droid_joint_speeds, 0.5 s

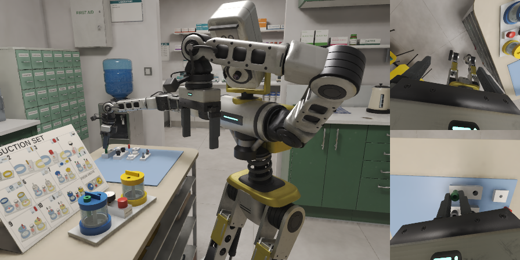R joints 82 82 -90 47 -84 72 -6, 366 -718 75, 17 -10 -98, -49 -87 0, 20. L joints 140 44 -108 106 128 -98 59, 361 182 333, 0 0 -100, 0 -100 0, 110. Torso joints 425. Base. Camera 715 728 520, -51 -82 -25, -85 53 -1

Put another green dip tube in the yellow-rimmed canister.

[0.23, 0.21, 0.19, 0.71, -0.26, 0.38, 0.28, 1.00, 0.00, 0.00, 0.00, 0.00, 0.00, 0.00, 0.00, 0.00, 0.000, 0.000, 0.000, 0.000]
